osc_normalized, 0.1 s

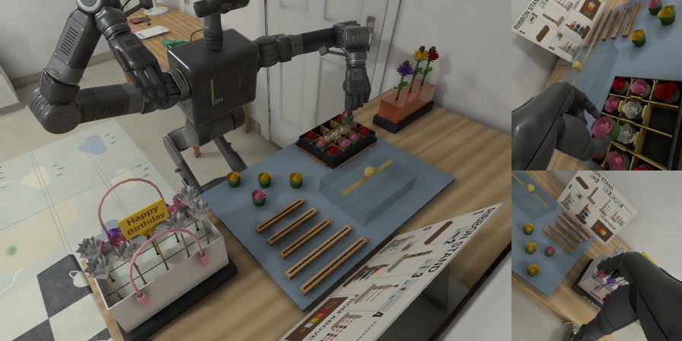R 296 -324 354, 0 0 -100, 99 11 0, 96, tips 15 -12 123, 21 106 124, 4 106 125, -13 107 122, -28 104 102. L 472 231 140, 1 0 -100, -74 68 -1, 16, tips 15 -25 124, 15 -68 125, 6 -43 70, -10 -41 62, -22 -39 56. Base. Camera 1020 -546 723, -60 42 -67, 62 78 -6

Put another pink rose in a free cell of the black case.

[0.000, 0.000, 0.000, 0.000, 0.000, 0.000, -1.00, 0.000, 0.000, 0.000, 0.000, 0.000, 0.000, 0.000, 0.000, 0.000, 0.000, 0.000, 0.000, 0.000, 0.000, 0.000, -0.090, -0.005, -0.010, 0.001, 0.003, -0.010, 0.98, 0.000, 0.000, 0.000, 0.000, 0.000, 0.000, 0.000, 0.000, 0.000, 0.000, 0.000, 0.000, 0.000, 0.000, 0.000, 0.000, 0.000, 0.000]
